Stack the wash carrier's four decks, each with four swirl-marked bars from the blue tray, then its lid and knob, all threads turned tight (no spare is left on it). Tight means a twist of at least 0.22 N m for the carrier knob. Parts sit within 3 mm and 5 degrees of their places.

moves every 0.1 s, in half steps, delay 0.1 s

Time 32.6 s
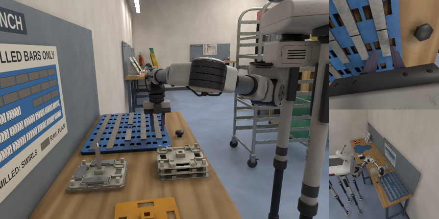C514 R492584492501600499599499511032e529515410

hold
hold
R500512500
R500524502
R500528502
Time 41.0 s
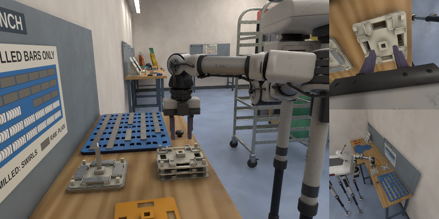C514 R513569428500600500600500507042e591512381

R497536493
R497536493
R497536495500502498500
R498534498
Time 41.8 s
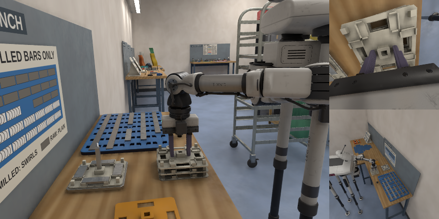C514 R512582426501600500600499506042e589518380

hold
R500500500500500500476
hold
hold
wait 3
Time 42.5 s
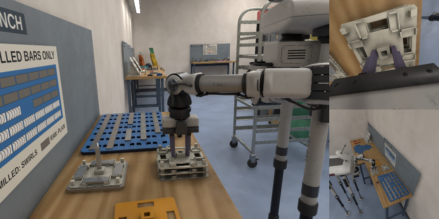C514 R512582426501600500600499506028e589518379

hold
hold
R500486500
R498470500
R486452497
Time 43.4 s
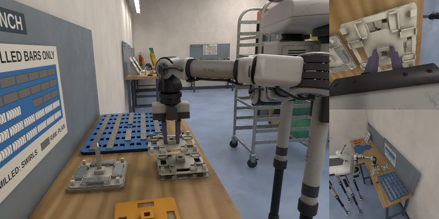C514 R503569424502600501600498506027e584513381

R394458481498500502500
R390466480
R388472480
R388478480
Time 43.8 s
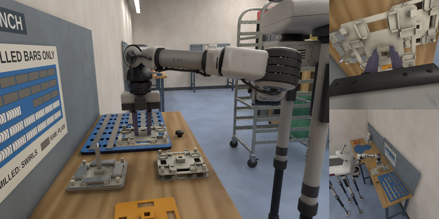C514 R480561420501600500600499506027e566510387

R388482480
R394490481
R406498483
R430508485
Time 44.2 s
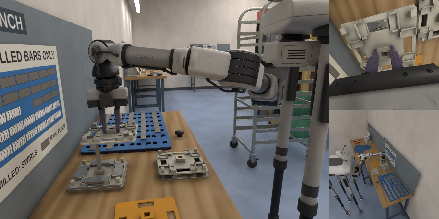C514 R458557417501600500600499506027e547511396

R453514489
R477512494
hold
hold
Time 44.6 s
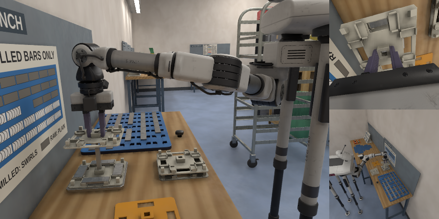C514 R449559415501600499600499506027e537513403

R500500500
hold
R500508500
R500516498
R500516498
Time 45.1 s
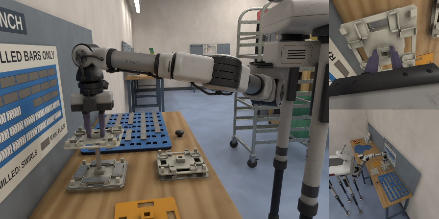C514 R449560415500600499600500506027e537513403

R500512500
R500512500
R500514500
R500514500502498500500
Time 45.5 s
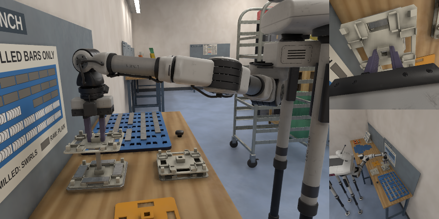C514 R449563415501600499600500506027e538515402

R500514500
R500516498500500500500
R500520498
R500528500
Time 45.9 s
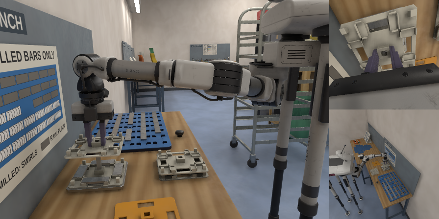C514 R449567415500600499600500507027e538517401

R500538500
R500544500
R500546500
R500544500
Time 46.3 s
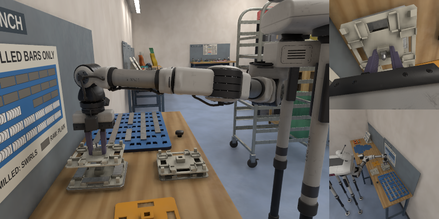C514 R449574415501600499600499507027e538520400

R500542498
R500532498
R500520498
R500508500
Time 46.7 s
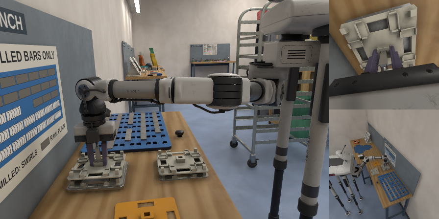C514 R449583415501600499600499506027e538524399

hold
hold
R500500498500500500510
R500500498500500500507
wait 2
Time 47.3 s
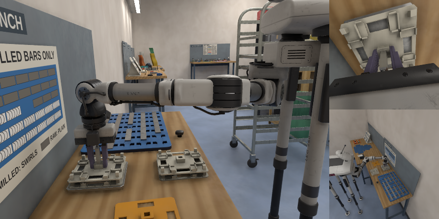C514 R449584415501600499600499506027e538525399

R500500500
hold
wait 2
R500486500500500500497
R500470500
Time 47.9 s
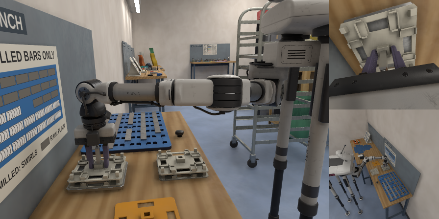C514 R449584414501600499600499507034e538525399

R500448500
R500432502
R502416500
R503412505
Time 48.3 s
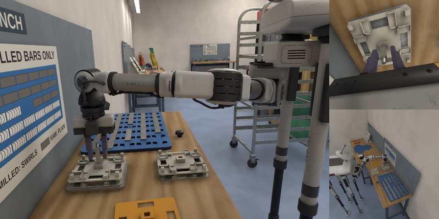C514 R449574414501600499600499507031e538520400

R508434524
R516466548
R526496572
R531510589
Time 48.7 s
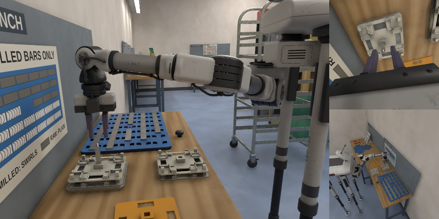C514 R451561419500600499600500507031e538513402

R533516598500498500500
R533520599
R533524598
R533526598
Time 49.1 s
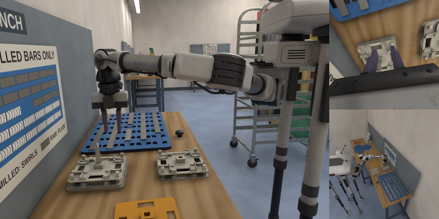C514 R457564439500600499600500508031e539512401

R533528596
R533530596
R533532596500498500500
R531532595
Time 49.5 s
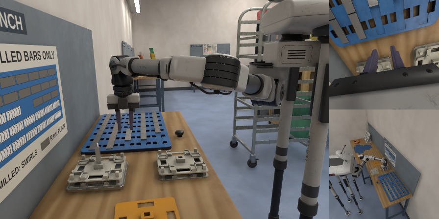C514 R465570459500600499600500508031e536513404

R532534593
R532536591
R529536585
R525536574
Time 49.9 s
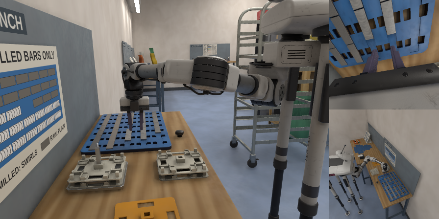C514 R472577478500600499600500509031e530514410

R519534554500498498500
R512530537
R505518517
hold
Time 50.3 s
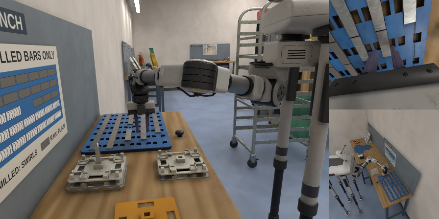C514 R476584491501600499600499509031e524516416

hold
hold
R500512500
R500524500
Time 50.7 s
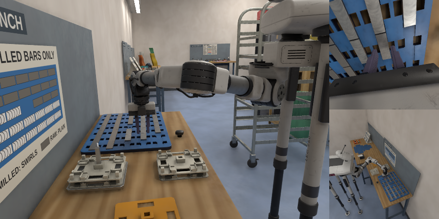C514 R476585491501600499600499509031e524517416

R500528500
R500524500502500500500
R500516500
hold
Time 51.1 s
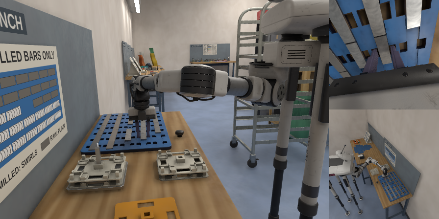C514 R476590491501600499600499509031e524519416

hold
hold
R500500500500500500485
hold
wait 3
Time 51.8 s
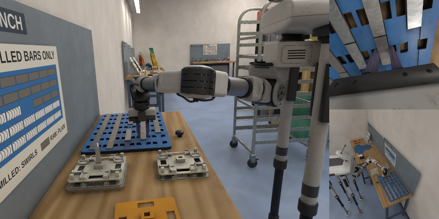C514 R476591491501600499600499509024e524520416

hold
hold
R500500500500500500490
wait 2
R500486500
R498470498
R493454484
R485446469
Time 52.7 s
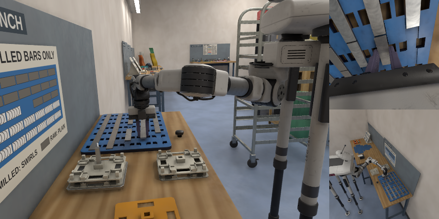C514 R476588491501600500600499509024e524518416

R471440446500500500500
R461440426
R455446412500502500500
R452454408
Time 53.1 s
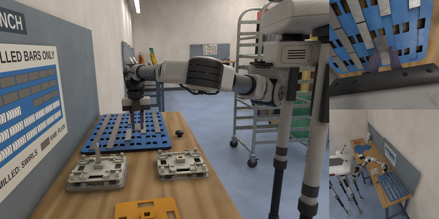C514 R470576481501600500600499509024e528514412

R450460406
R451464404
R451468404
R449472401
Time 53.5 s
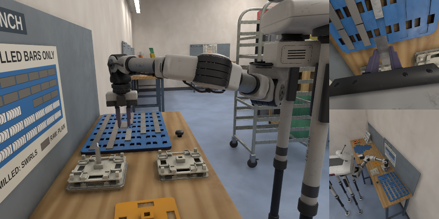C514 R460567461501600500600499508024e532512408

R449478401
R449484401498502500500
R447490401
R447500401
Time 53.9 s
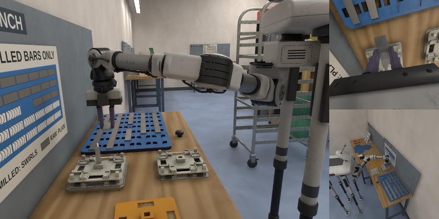C514 R449562440501600500600499508024e532513408

R447514401500500502500
R450530407
R462552430
R474570455
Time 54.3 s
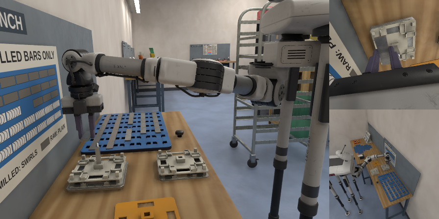C514 R438564420501600500600499507024e527517412

R488566477
R495552493
R500528500
R500510502
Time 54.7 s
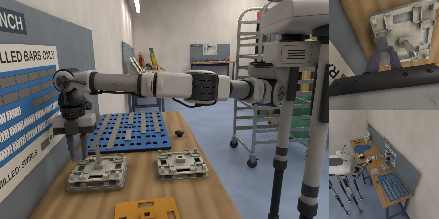C514 R435576414501600499600499507024e525523413

hold
hold
R500510500
R500522500500502500500
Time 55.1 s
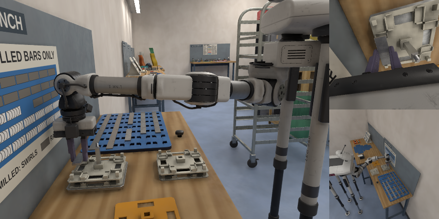C514 R435578414500600499600500507024e525524413

R498526500
R498522500
R500516500
R502510498
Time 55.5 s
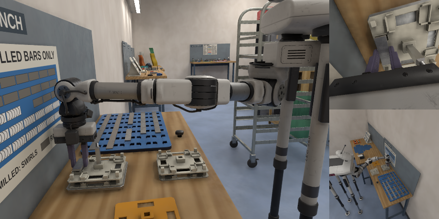C514 R435583414500600499600500506024e525526412

R500506498
hold
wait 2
R500500502500500500510
R500500502500500500508
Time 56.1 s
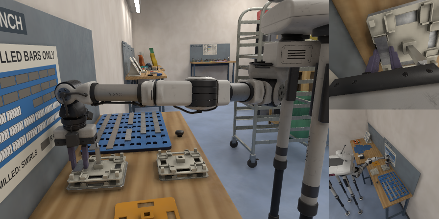C514 R435584414500600499600500506024e525527412

hold
hold
hold
hold
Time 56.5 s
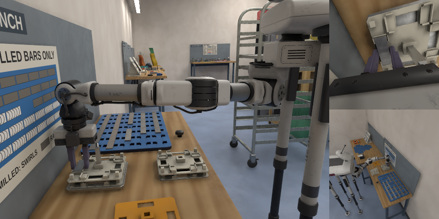C514 R435584414500600499600500506032e525527412

hold
hold
R500484498
R500466498
R500446500
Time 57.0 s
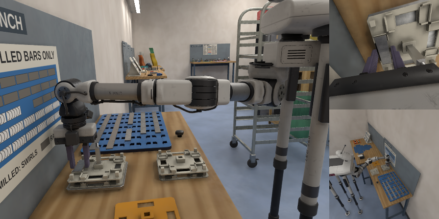C514 R435582414500600499600500506032e525526412

R503436507
R510434532
R519444562500498500500
R529470587
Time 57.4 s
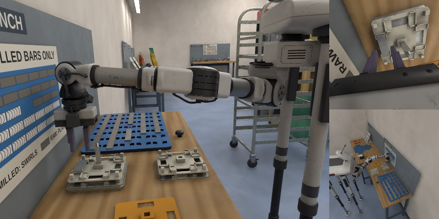C514 R436569418500600499600500507032e525520413

R534494602
R535510608
R535514608
R533518608
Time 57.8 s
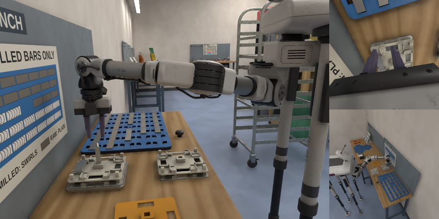C514 R443568439500600499600500507032e528517411

R533522608500498498500
R533526608
R533528608
R534530606
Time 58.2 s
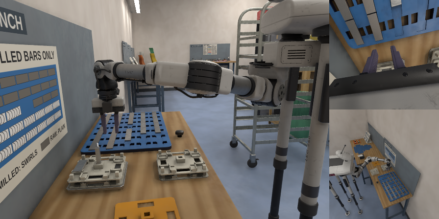C514 R450573462501600499600499508032e527517413

R534532604
R531534595
R527534584502498500500
R519532562
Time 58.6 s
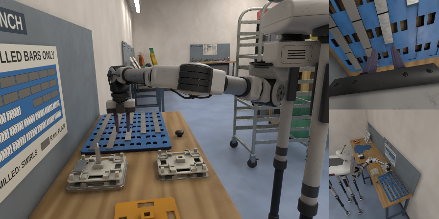C514 R457580482501600499600499509032e522518419

R513528539
R507518520
hold
hold
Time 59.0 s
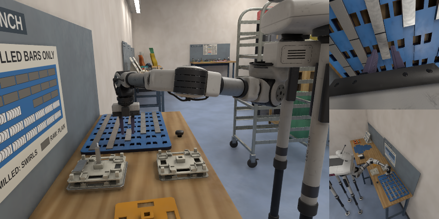C514 R460585490501600499600500509032e519520422

hold
R498512500
R498524500
R498530500
R500526500
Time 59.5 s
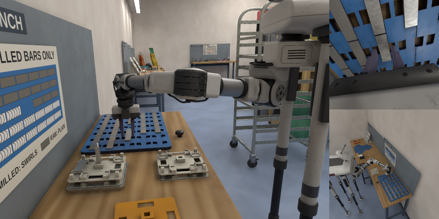C514 R460588490501600500600499509032e519522422

R500516500
hold
R500500500
hold
R500498500498500500484
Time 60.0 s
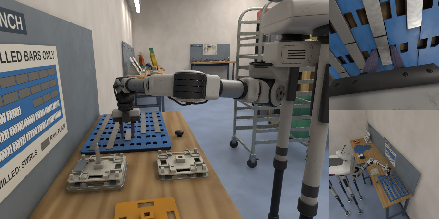C514 R460591490501600500600499509032e519524422

hold
hold
hold
hold
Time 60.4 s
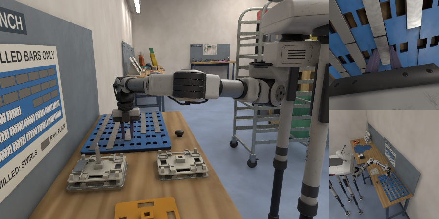C514 R459590490501600499600499509024e518523422

hold
R500488500
R500472498500498500500
R500454488500490500500
R499442473500478500500
R494440452500468500500
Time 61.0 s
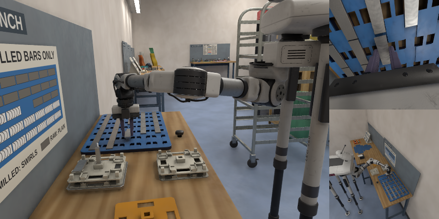C514 R459585489501600499599500512024e519521422

R491440435500464500500
R492448421500462500500
R493454415500462500500
R491462413500462500500
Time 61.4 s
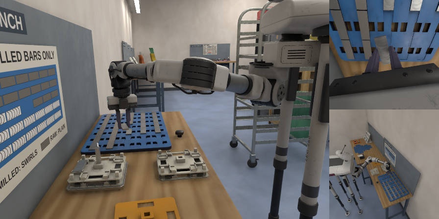C514 R458573476500600499593500536024e525514416

R490466411500462500500
R490470411498462500500
R490472409498462500500
R490474409500462500500
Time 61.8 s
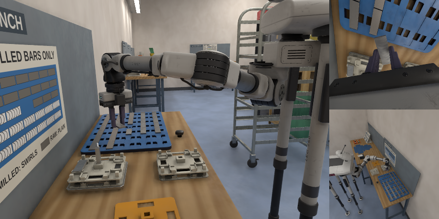C514 R456565458501600499580500561024e532510409

R491478407500462500500
R491482407500464502500
R491484407498464502500
R491488405498462500500
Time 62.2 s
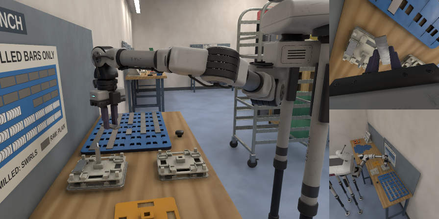C514 R454561438500600499560500580024e537508405

R491492407500462500500
R489498404500462500500
R489504406500462500500
R490518411500462500500
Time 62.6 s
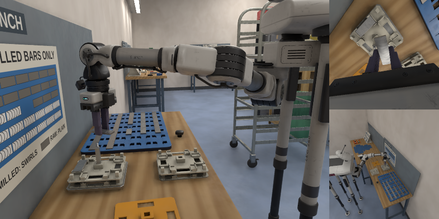C514 R452559418500600499536501593024e540508402

R491534417498462500500
R492556442498464502500
R495572471498466502500
R499568492500472500500
